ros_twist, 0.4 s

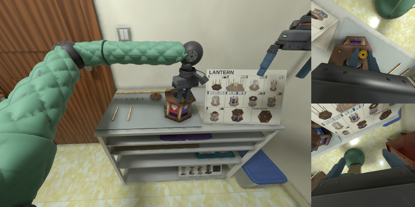R 561 -356 320, 0 0 -100, 0 -100 0, 110. L 596 -50 157, 0 0 -100, -48 88 0, 25. Base. Camera 147 11 446, 80 13 -59, 16 -99 0

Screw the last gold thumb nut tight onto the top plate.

right_twist: {linear: {x: 0.000, y: 0.000, z: 0.000}, angular: {x: 0.00, y: 0.00, z: 0.00}}
right_gripper: {position: 0.110}
left_twist: {linear: {x: -0.001, y: 0.003, z: -0.001}, angular: {x: -0.01, y: 0.00, z: -2.11}}
left_gripper: {position: 0.020}
cmd_vel: {linear: {x: 0.000, y: 0.000}, angular: {z: 0.000}}
